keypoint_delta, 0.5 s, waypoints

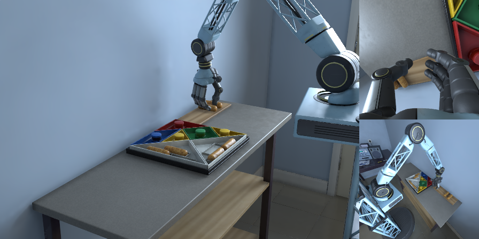R 143 701 2102, 13 99 7, -83 15 -53, 31, tips 0 -28 176, 30 26 178, 0 26 178, -30 27 178. Camera 805, 0 35 94, 100 0 0

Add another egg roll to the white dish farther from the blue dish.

R508522665470503526497501487t500498500i500502500m500502500r500501500
